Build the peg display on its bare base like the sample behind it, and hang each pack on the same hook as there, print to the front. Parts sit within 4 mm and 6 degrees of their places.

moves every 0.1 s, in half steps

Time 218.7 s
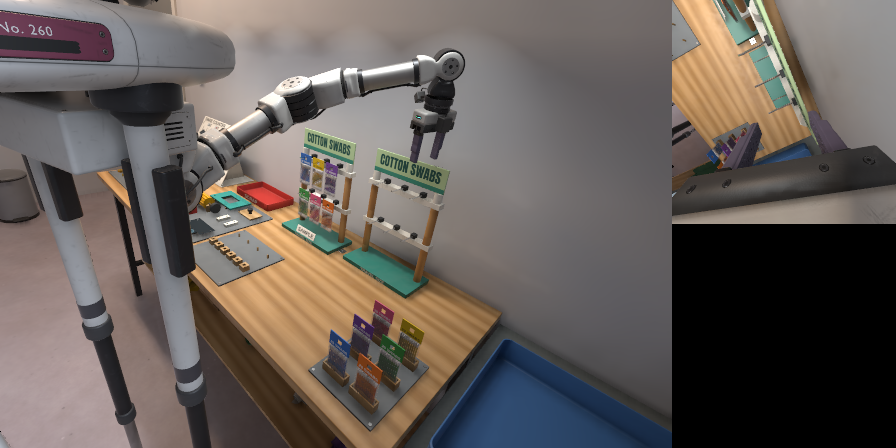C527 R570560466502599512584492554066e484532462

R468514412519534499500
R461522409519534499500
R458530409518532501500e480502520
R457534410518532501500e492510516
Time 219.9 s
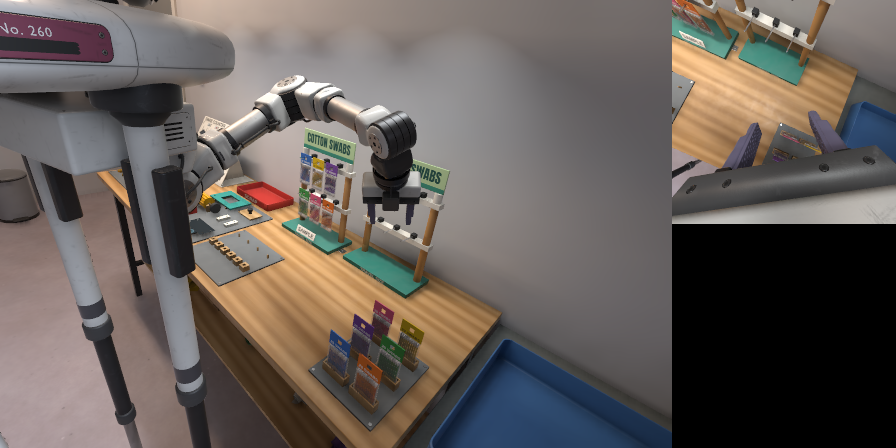C527 R543586411523587544597484482066e481531464

R453560423516526501500
R452560424516526501500
R452562424513524501500
R453564425513524501500e553518444
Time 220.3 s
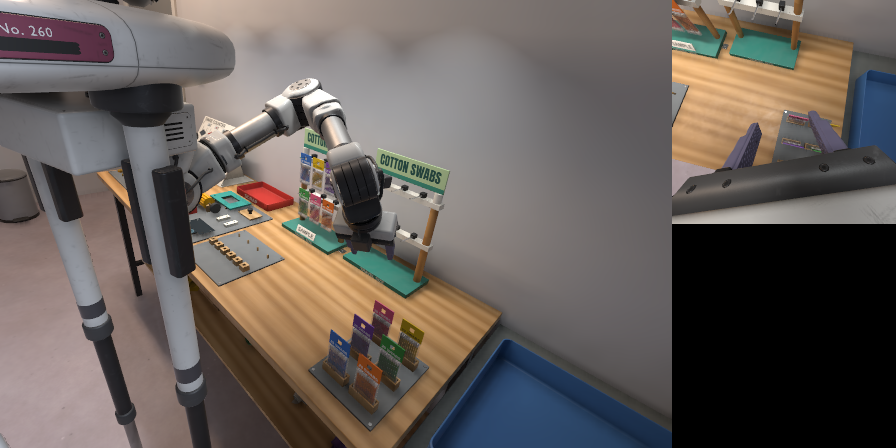C527 R533598396531582548592487463066e490532454

R453568428513524501500
R454572430513524501500
R455572431513522501500
R456576433513522501500
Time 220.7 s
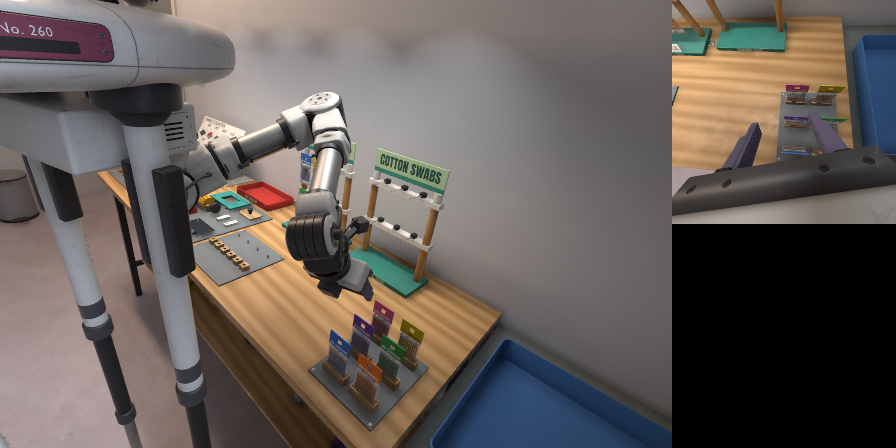C527 R524613381539577551585492447066e501537440

R459580436511520502500e548532403
R460584442511520502500e543538402
R466588446510518500500
R471592454510518500500
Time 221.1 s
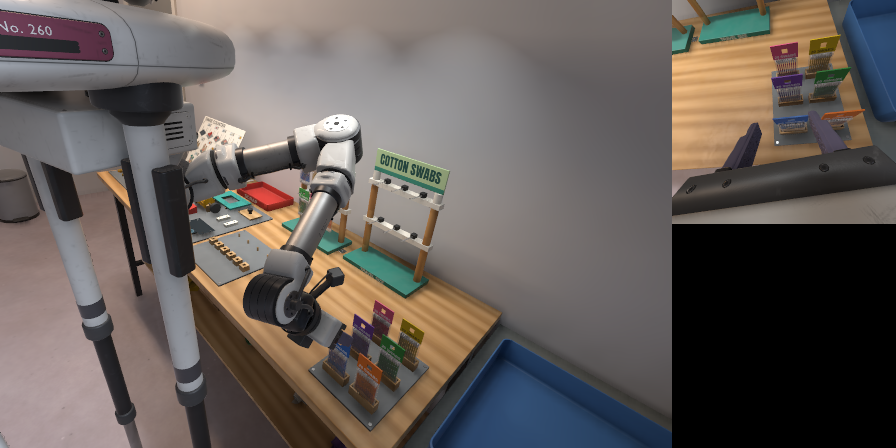C527 R516631370546573551577497436066e511545420

R481588464508516501500
R492574479506512501500
R500554490503508500500
R502530499
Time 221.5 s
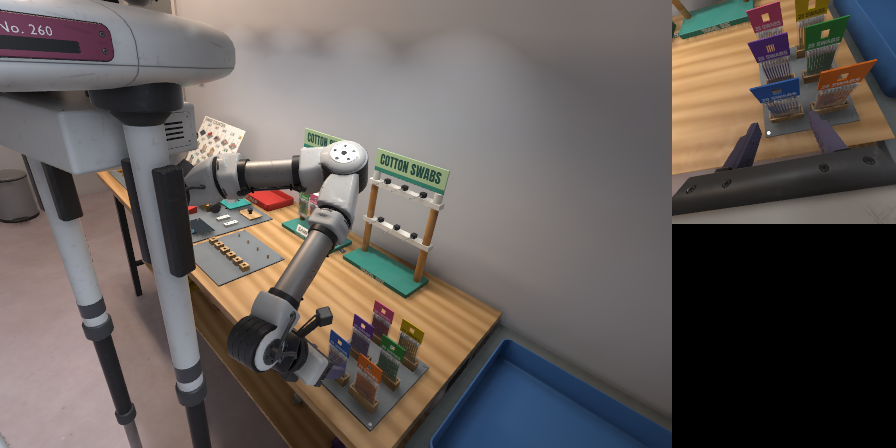C527 R515644366549571551572500431066e514556408

hold
R500500500
hold
hold
R511506509500502500497
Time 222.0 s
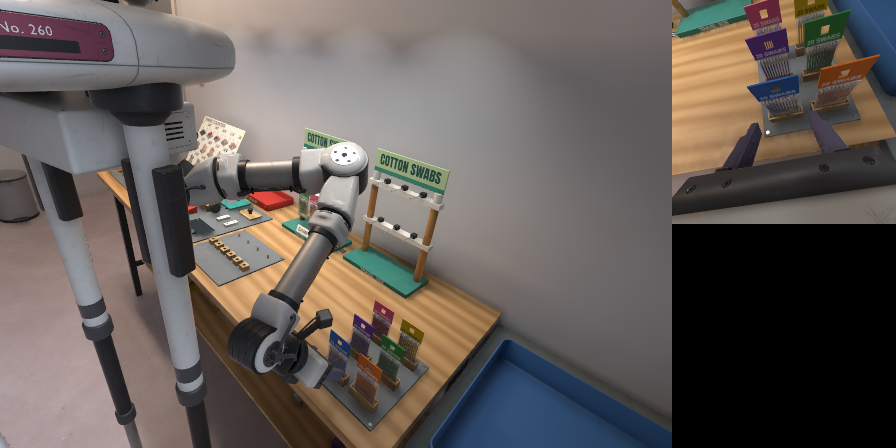C527 R515645366550571550571500430066e514556408

R521514519
R526516526
R521514522499500498500
R515508514
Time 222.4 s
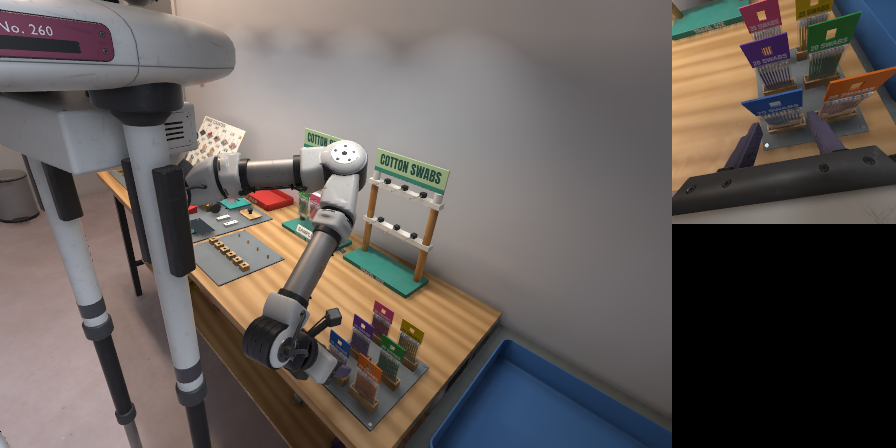C527 R520648371550571550571499430063e514556412

hold
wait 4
R500500500500500500497
R500500500500500500496
hold
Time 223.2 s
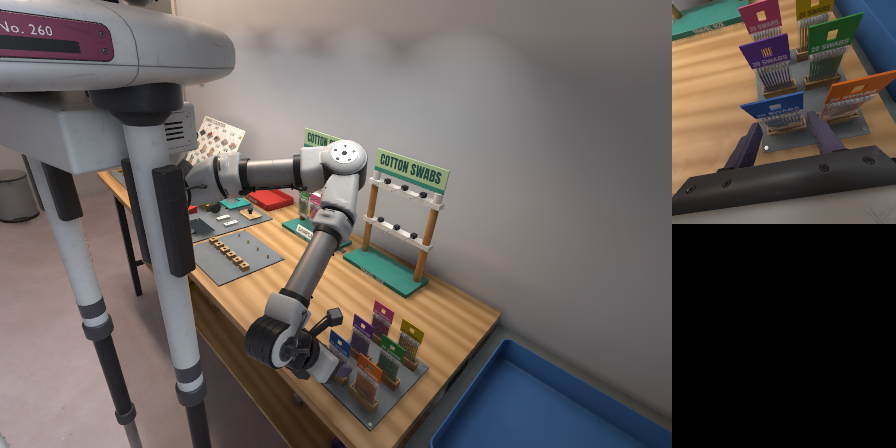C527 R520648371550571550571499430063e514556413

hold
hold
R500500500500500500497
hold
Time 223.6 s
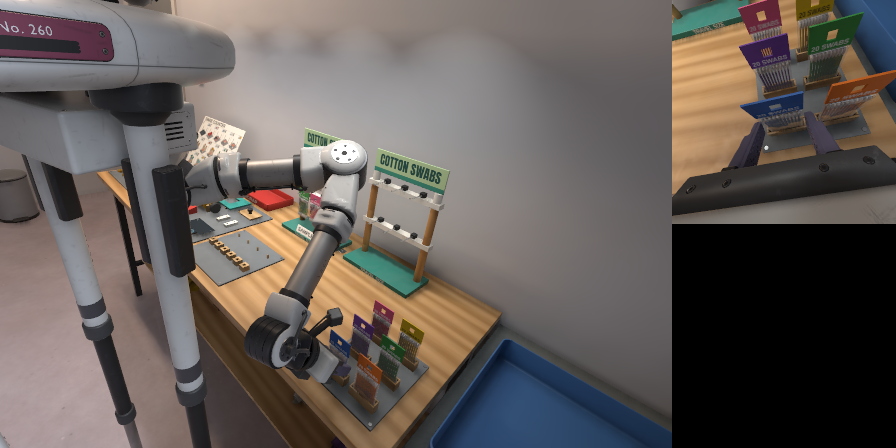C527 R520648371550571550571499430056e514556413

R500500500500500500497
hold
R500500500500500500497
hold
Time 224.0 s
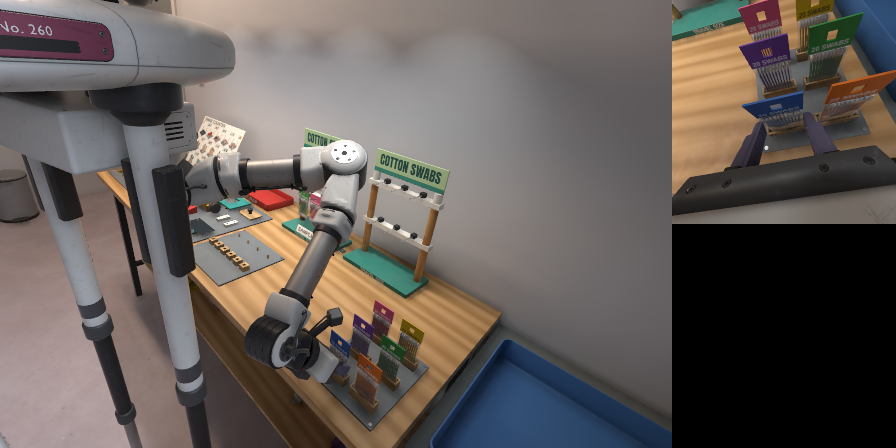C527 R520648371550571550571499430052e514556413

hold
R500500500500500500497
hold
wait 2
R500486500
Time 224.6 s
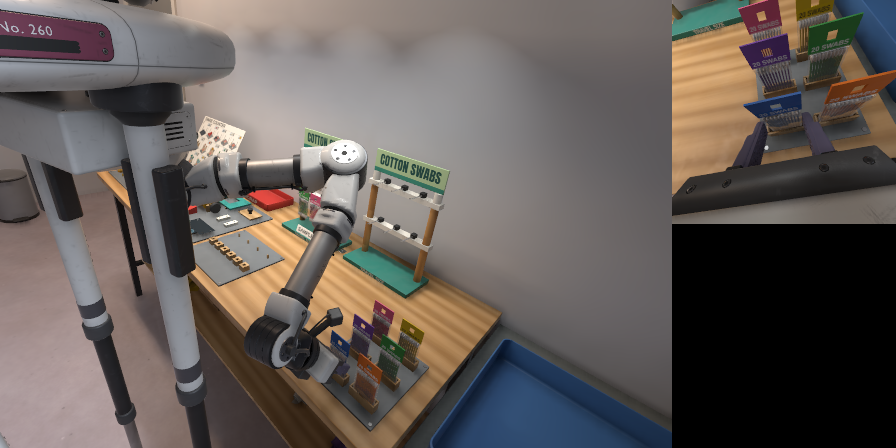C527 R520648371550571550571499430049e514556413

R500472500500500500497
R500464500500500500496
R500460503500500500509
R503442510502500499497
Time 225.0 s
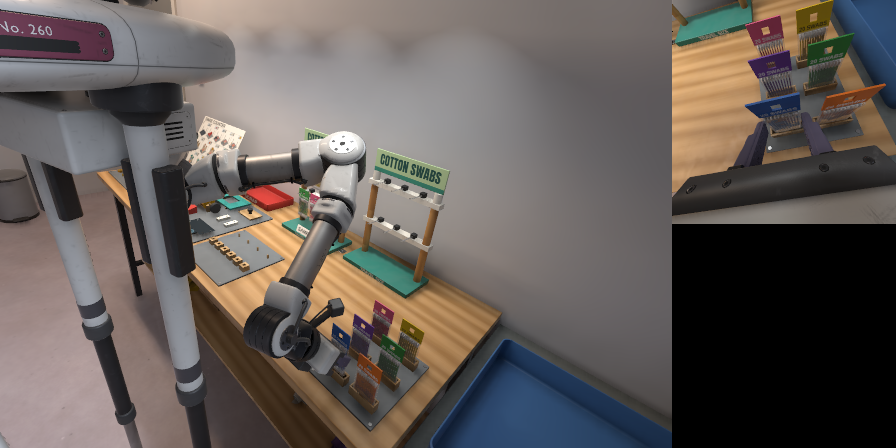C527 R520641371550571549571499429047e513552415

R505424521
R511412539
R516412555500500500509e457432581
R517416571e453458606
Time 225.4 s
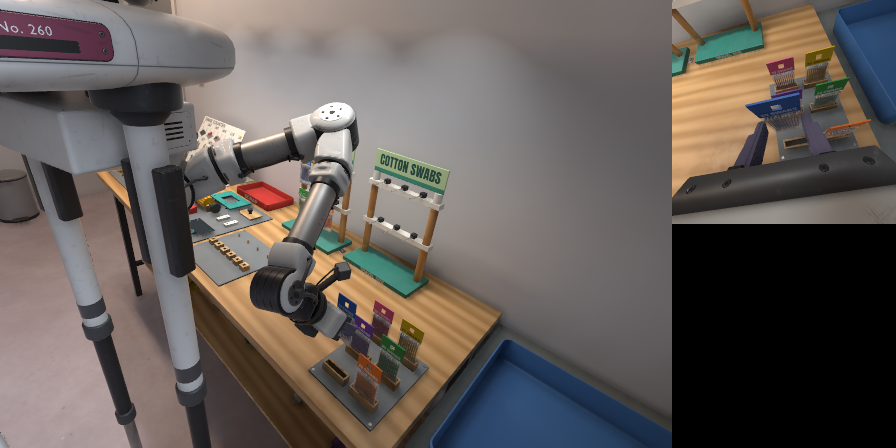C527 R522625378551570550571499429046e507539426

R519422580500500500497e448474615
R521430586e442492621
R523438592e430490615
R522448598502500499509e420488610
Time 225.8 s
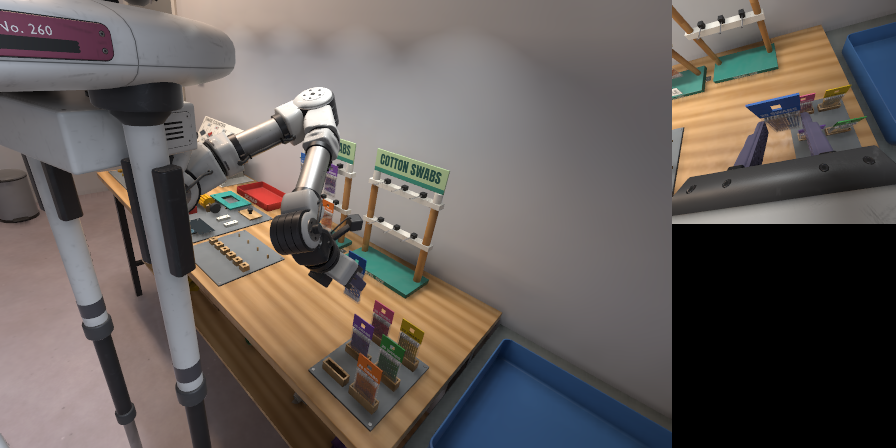C527 R525610395551571549570499429046e495535450

R523454602502500499509e416506608
R521460604502500499509e411514605
R522468608e402508593
R520474609e401520585
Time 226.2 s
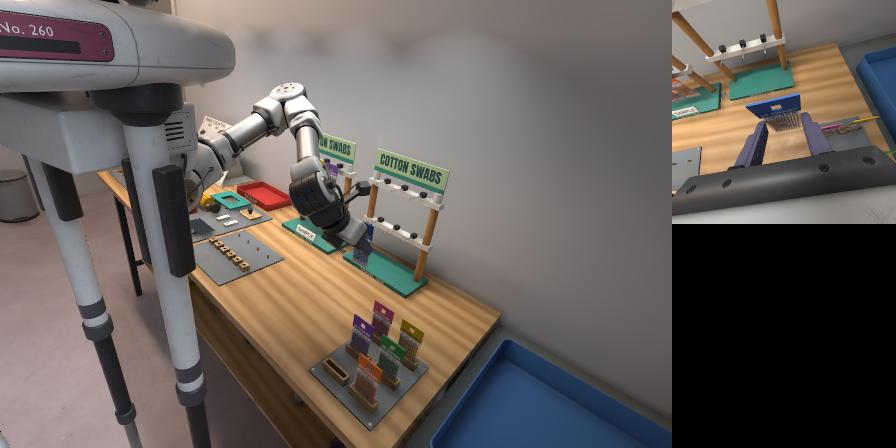C527 R530602416551570550570500429047e476536471

R520480609500500500509e403538581
R518488610e403536568
R520492612e402520552
R518498610502502499509e405516539
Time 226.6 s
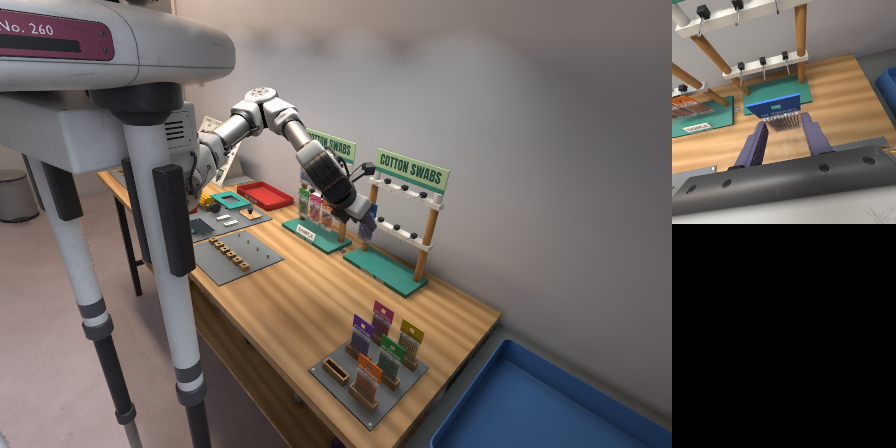C527 R534599439551571549570500429047e456542485

R518500610e412516532
R517504611e420518526
R516504610e428518520
R513504607e435518515
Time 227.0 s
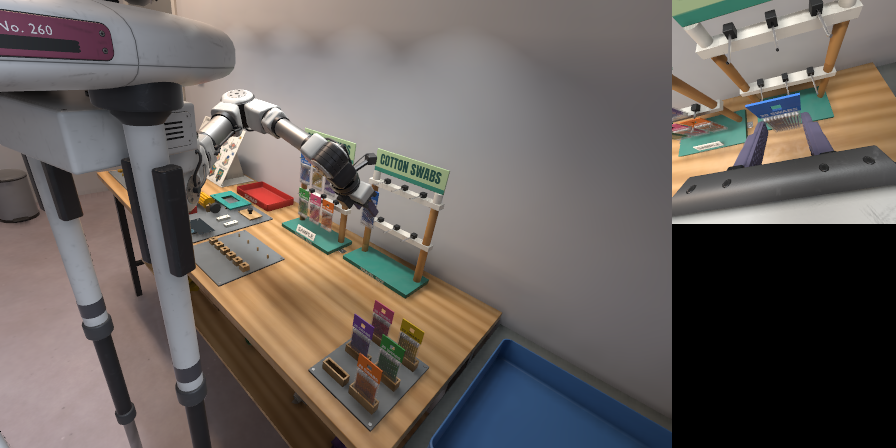C527 R537599459551570549569500428047e439546491

R511500601e445514510
R509496580e462512505
R506492555
R503494528
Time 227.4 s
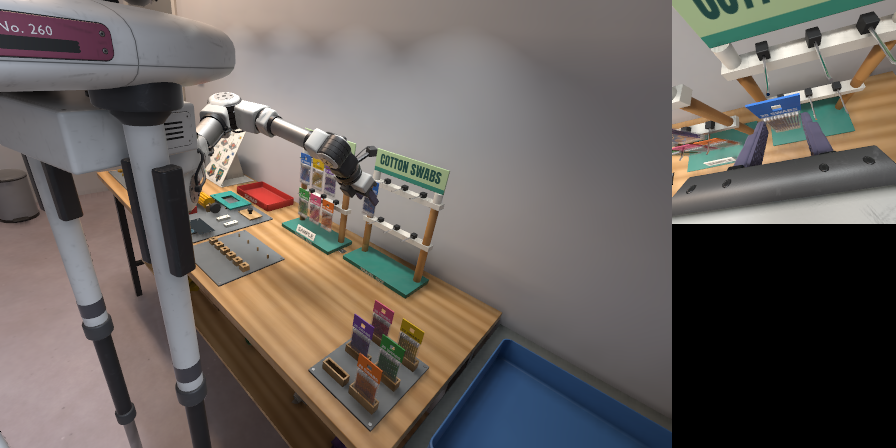C527 R540599479551570549569500428047e430548493

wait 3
R500500500
hold
hold
R506500505
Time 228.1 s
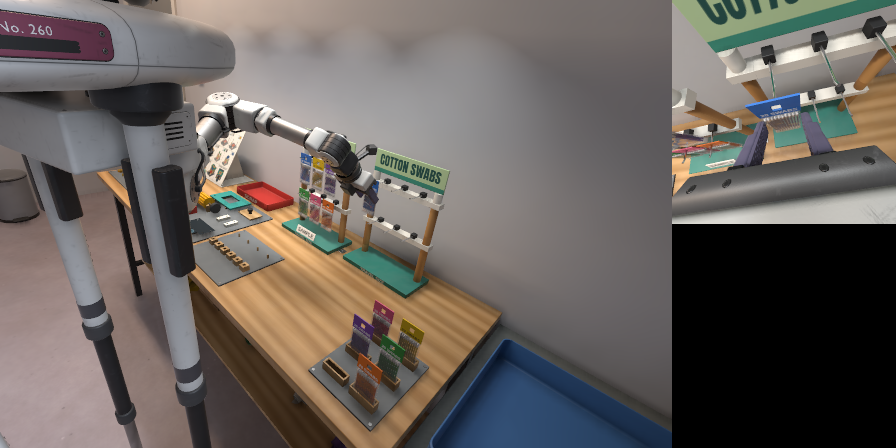C527 R540598480551570549569500428047e429548493

R511502512501502502500
R513504515
R515506514
R516504515
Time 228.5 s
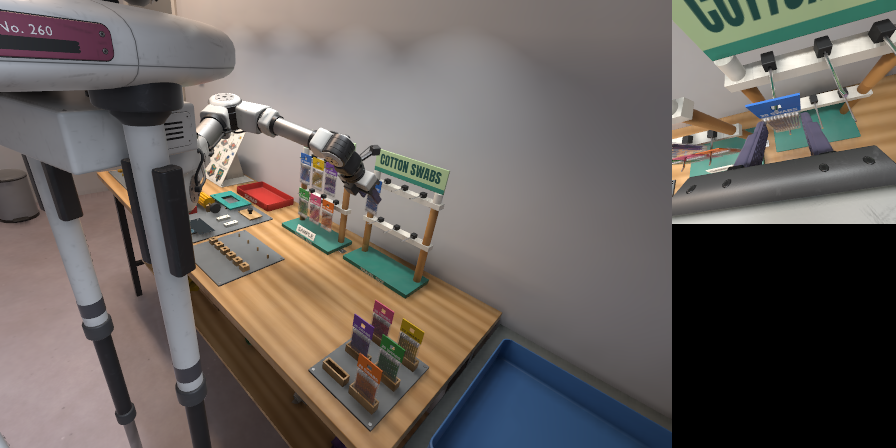C527 R543599483551570549569501427047e430548493

R516504515
R517504517
R517504517
R514504512
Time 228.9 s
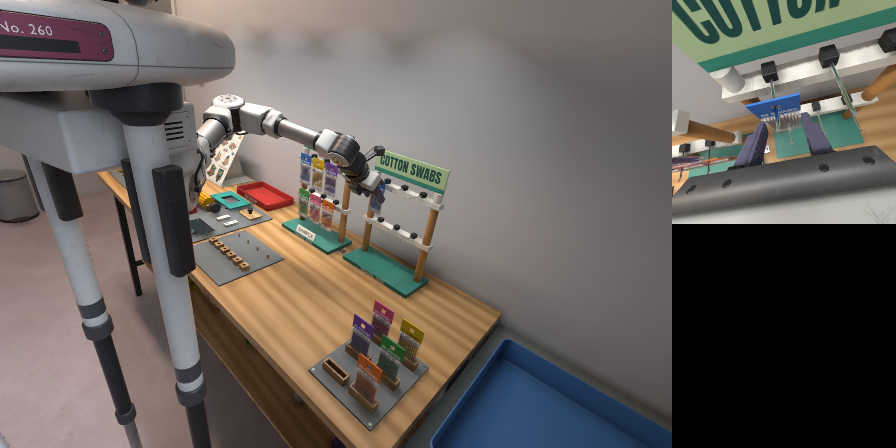C527 R546600487551570549569501427047e432549493

R508506507
R504506502
hold
hold
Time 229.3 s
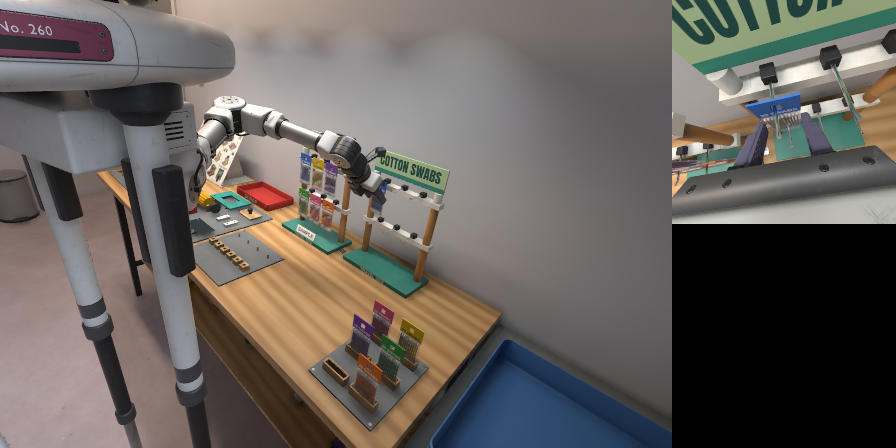C527 R547601487551570549569501427047e433550493

hold
R500500500498500501518
hold
hold
hold
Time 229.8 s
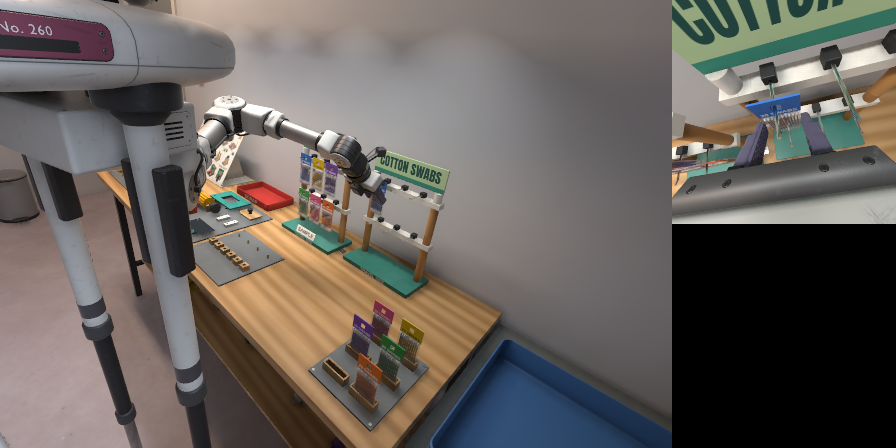C527 R547601487551571549569501427047e433550493

hold
hold
hold
hold
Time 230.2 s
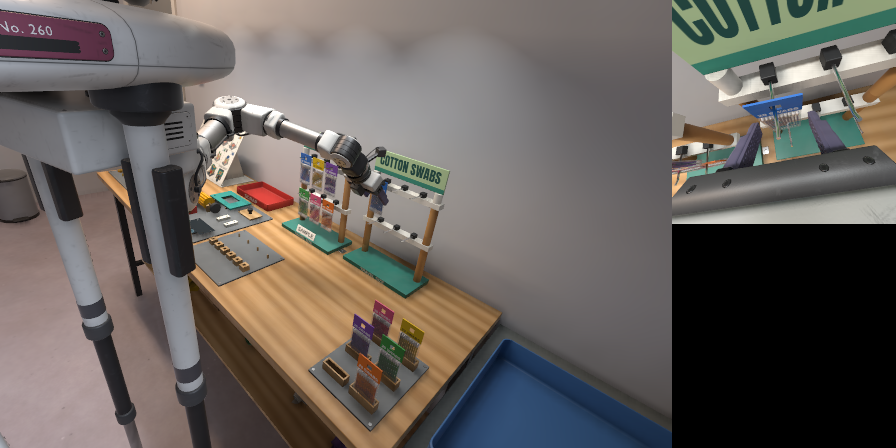C527 R547601487551571549569501427065e433550493

hold
hold
hold
R481498484
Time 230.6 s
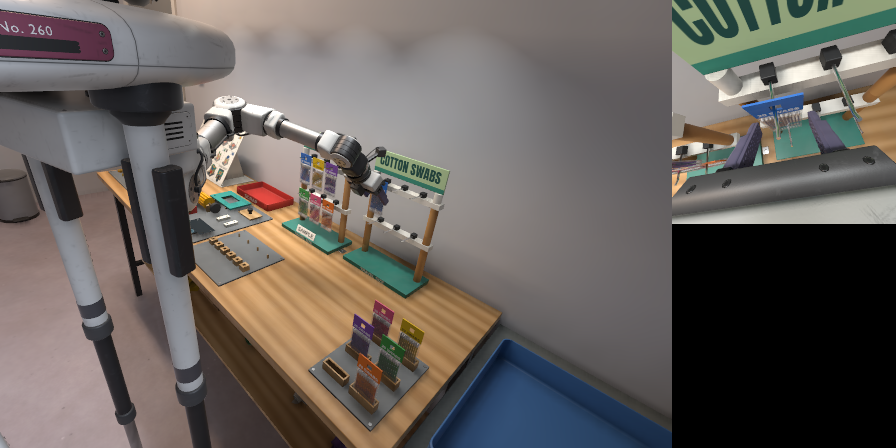C527 R547601487551571549569501427065e433550493

R465498461
R464504430
R475514404
R484520390e551500495
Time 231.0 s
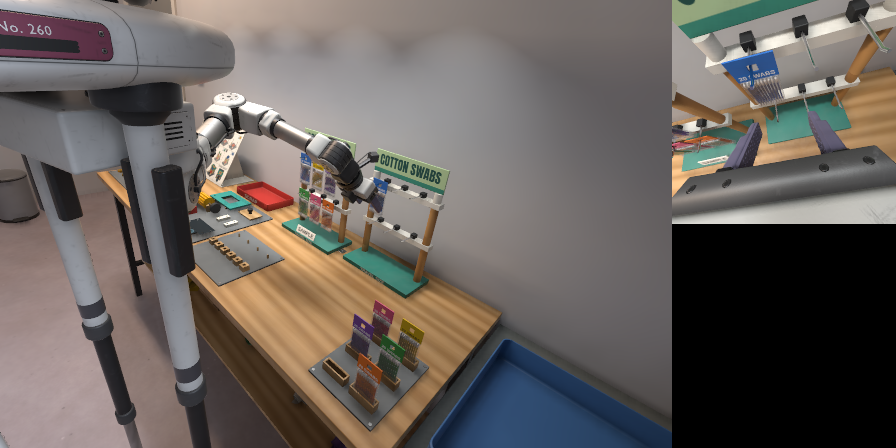C527 R540602471551571549569501427065e434548492

R483522389500498500500e566504492
R483520389e575504487
R482520387
R482520387
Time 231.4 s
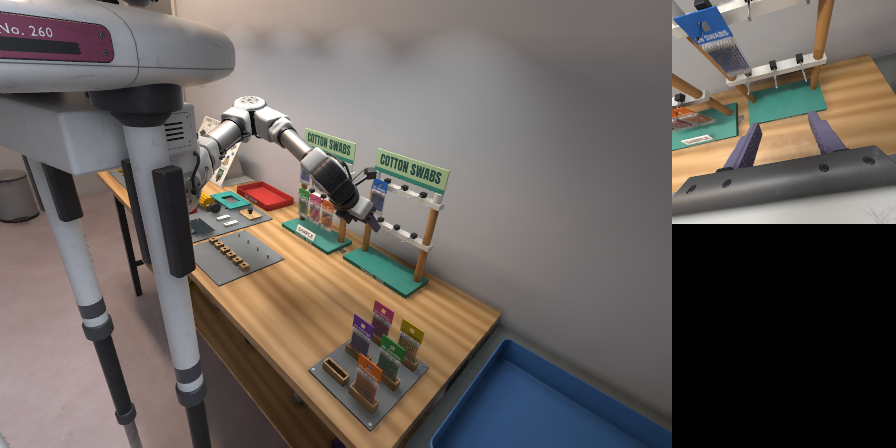C527 R537606451551570549569500428065e448549490

R482520387
R480518388
R480518388e608514448
R480520388e609498433
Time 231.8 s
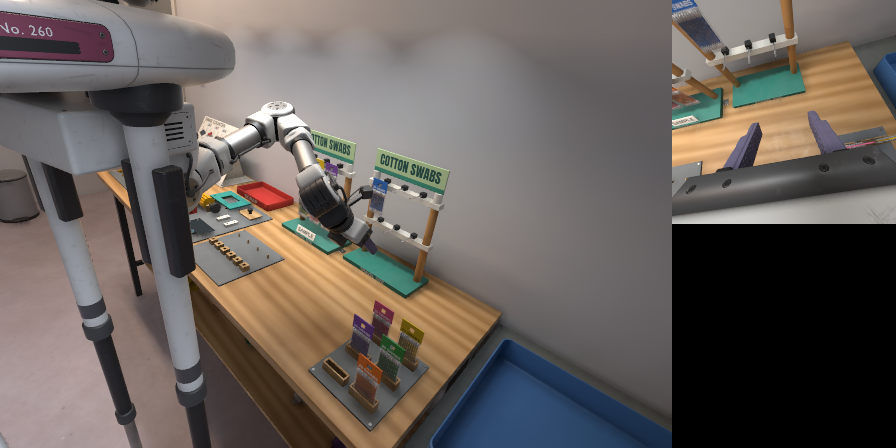C527 R532610425551570549569500428065e469549481

R480522388e608482417
R480520388500498500500e604480405
R480522388e597478392
R482524390e589490388
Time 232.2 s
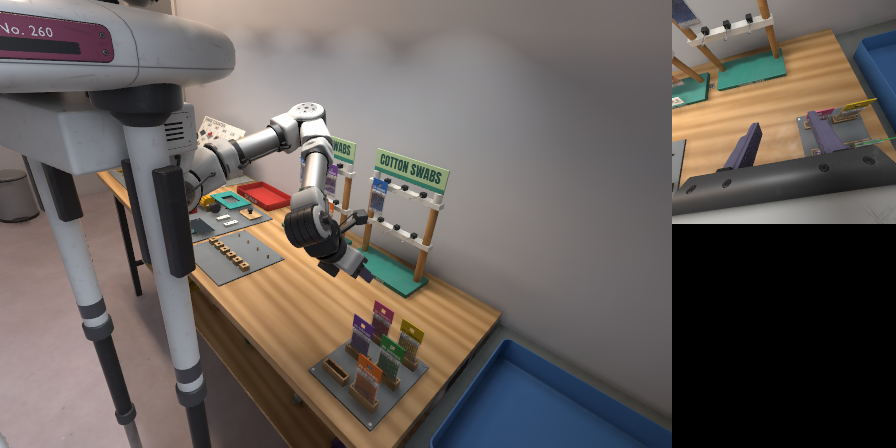C527 R528615402551570550570500429065e491546462

R482524390e579490381
R482528390500500503500e569496378
R484530390e560504375
R487536391e548502369
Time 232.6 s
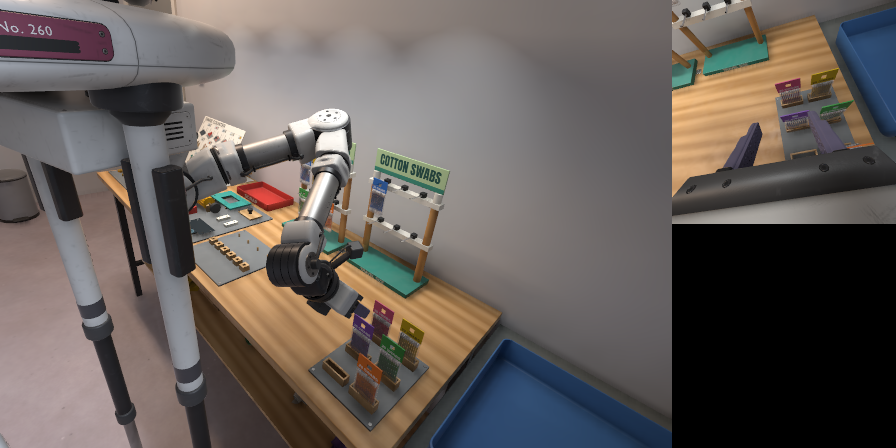C527 R525621380550570550571500429065e506545437

R490542391e540512375
R496550396e529514377
R502560404e521524386
R514570421e515536405
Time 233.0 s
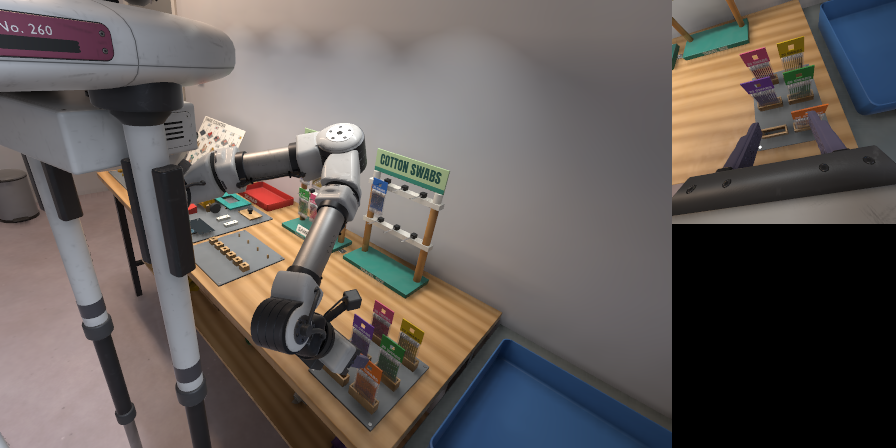C527 R525631359550570550571500429065e512548411

R522576439
R527568466498500501500
R525550484
R515526497
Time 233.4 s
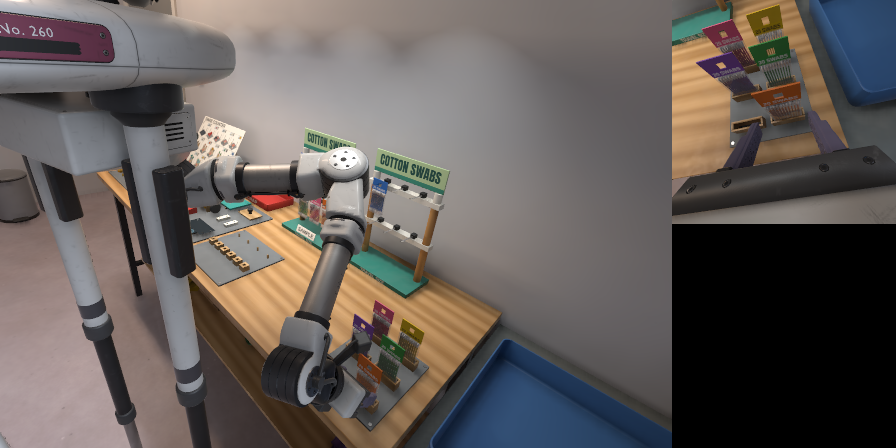C527 R530643353550571550571500429065e514557401

R506510498
R500502500500500500500
R500500500
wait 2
R506510508
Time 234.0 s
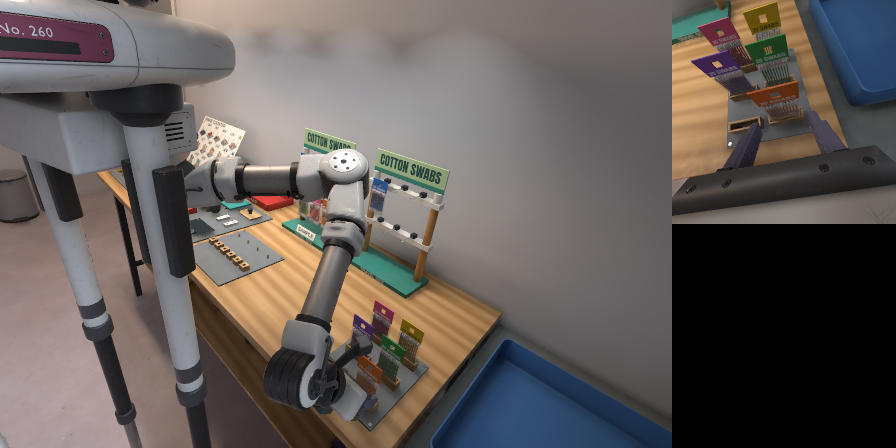C527 R530644353550571550571500429065e515558401

R512520513500500497500
R517522520
R519514519
R514506512
